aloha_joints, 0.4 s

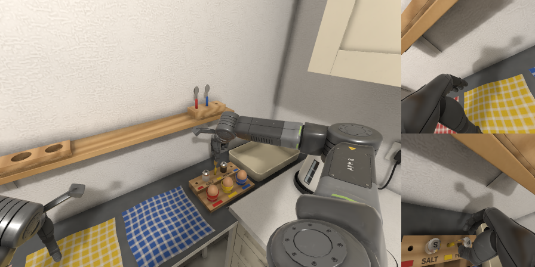R joints 64 92 -69 103 56 -66 66, 406 -575 141, 0 0 -100, 71 -71 0, 31, tips 15 24 124, 24 69 125, 6 70 126, -10 40 66, -21 39 60. L joints 53 3 -48 95 14 -103 50, 512 -17 135, 0 0 -100, -100 0 0, 96, tips 15 12 123, 21 -106 124, 4 -106 125, -13 -107 122, -28 -104 102. Torso joints 384. Base. Head -49 30. Camera 51 -72 599, 57 -65 -50, -75 -66 0
[0.921, 0.057, -0.841, 1.656, 0.247, -1.794, 0.873, 1.00, 0.015, 0.012, 0.123, 0.021, -0.106, 0.124, 0.004, -0.106, 0.125, -0.013, -0.107, 0.122, -0.028, -0.104, 0.102, 1.117, 1.602, -1.209, 1.805, 0.979, -1.150, 1.144, 0.32, 0.015, 0.024, 0.124, 0.024, 0.069, 0.125, 0.006, 0.070, 0.126, -0.010, 0.040, 0.066, -0.021, 0.039, 0.060, 0.384, 0.000, 0.000, 0.000, -0.851, 0.519]

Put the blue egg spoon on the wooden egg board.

[0.920, 0.057, -0.841, 1.656, 0.247, -1.794, 0.873, 1.00, 0.015, 0.012, 0.123, 0.021, -0.106, 0.124, 0.004, -0.106, 0.125, -0.013, -0.107, 0.122, -0.028, -0.104, 0.102, 1.126, 1.607, -1.196, 1.812, 0.991, -1.170, 1.133, 0.32, 0.015, 0.024, 0.124, 0.024, 0.069, 0.125, 0.006, 0.069, 0.125, -0.010, 0.040, 0.065, -0.021, 0.039, 0.060, 0.384, 0.000, 0.000, 0.000, -0.851, 0.519]
